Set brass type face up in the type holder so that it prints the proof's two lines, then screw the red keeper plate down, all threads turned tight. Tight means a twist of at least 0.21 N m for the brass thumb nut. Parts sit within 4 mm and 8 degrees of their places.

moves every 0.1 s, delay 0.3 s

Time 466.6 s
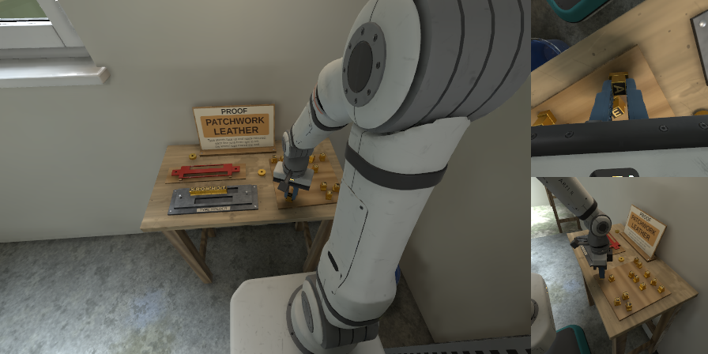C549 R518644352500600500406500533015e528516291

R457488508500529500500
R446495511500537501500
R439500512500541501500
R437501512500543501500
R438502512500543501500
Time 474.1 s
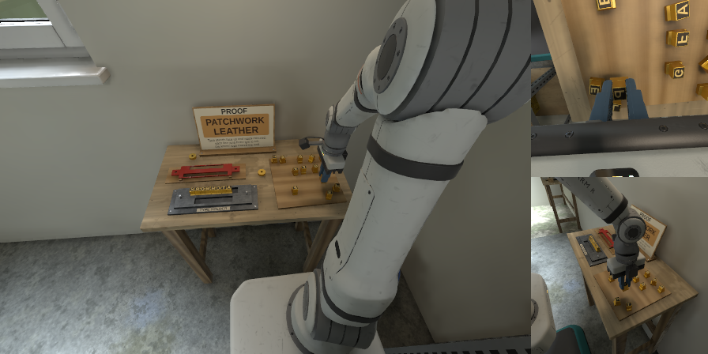C549 R543637365500600500479500598015e534517295

R463500498499454500500
R463500499500454500500
R463500498500454501500
R463500498500454501500
R463500498500454500500
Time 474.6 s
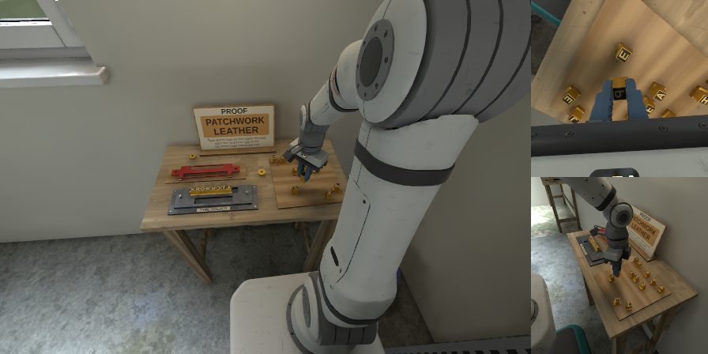C549 R524636364501600500413500549015e530517294

R463500499500454500500
R463500498500454500500
R463500498500454500500
R463500498500455500500
R463500499500455500500
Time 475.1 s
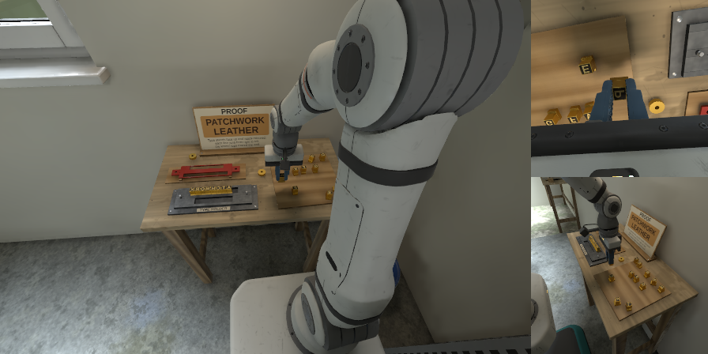C549 R505637363500600500404500472015e524517295

R464500499500454500500
R464500498500454500500
R464500498500455500500
R465500498500456500500
R468504499499461500500
